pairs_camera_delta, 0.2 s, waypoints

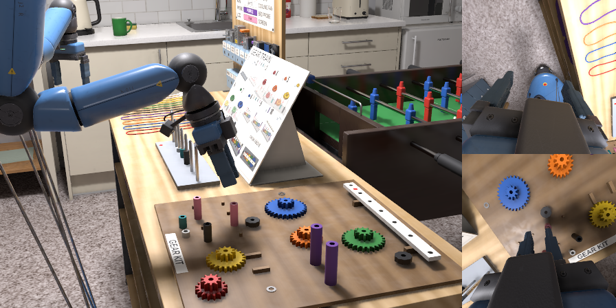R -3 45 1120, 36 89 28, -14 34 -93, 25. L -507 -230 1786, 3 94 34, 95 8 -31, 94. Base. Camera 524, -3 -94 -34

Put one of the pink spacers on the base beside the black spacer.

R: position x=+8 y=+11 z=-17 rotation rx=-0.3 ry=+2.0 rz=+0.4 | L: position x=+0 y=+0 z=+0 | base forward=+0 left=+0 turn_left=+0.0
